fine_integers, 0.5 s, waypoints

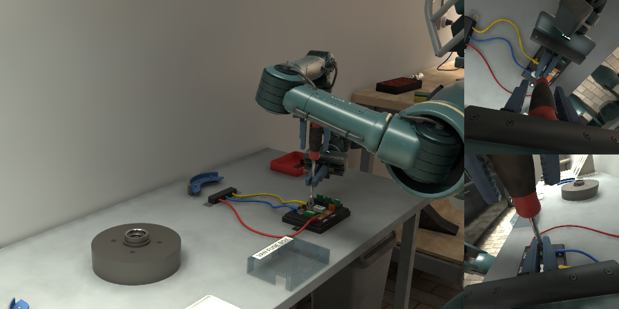R 427 4 101, -17 94 -29, 98 18 0, 7. L 429 2 197, -1 -1 -100, -92 -40 1, 46. Base. Camera -339 1278 652, 60 -74 -31, -77 -64 2
42679,432,10056,-12658,-15251,-9387,663,42905,173,19679,26236,-17116,-32,4603,0,0,0

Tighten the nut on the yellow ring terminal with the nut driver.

42659,431,10080,-12658,-15246,-9385,726,42827,213,19682,31318,214,-30,4602,-12,-1,-3
